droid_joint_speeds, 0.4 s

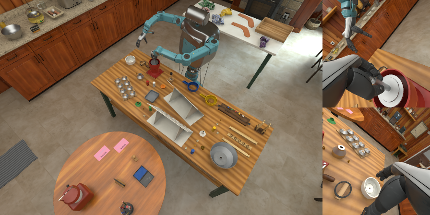R joints 32 77 -20 117 62 -69 33, 474 -398 228, 0 0 -100, 100 0 0, 96, tips 15 -12 123, 21 106 124, 4 106 125. L joints 89 0 -86 67 99 -55 -28, 484 -145 209, 0 -4 -100, -1 100 -4, 7, tips 15 -36 123, 24 -59 125, 6 -58 124. Torso joints 316. Base. Camera 1267 1089 1527, -31 -44 -84, -82 58 0

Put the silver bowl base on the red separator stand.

[0.00, 0.00, 0.00, 0.00, 0.00, 0.00, 0.00, 0.00, 0.000, 0.000, 0.000, 0.000, 0.000, 0.000, 0.000, 0.000, 0.000, -0.02, 0.00, -0.01, -0.01, -0.01, 0.01, -0.01, 1.00, 0.000, 0.000, 0.000, 0.000, 0.000, 0.000, 0.000, 0.000, 0.000, 0.000, 0.000, 0.000, 0.000]
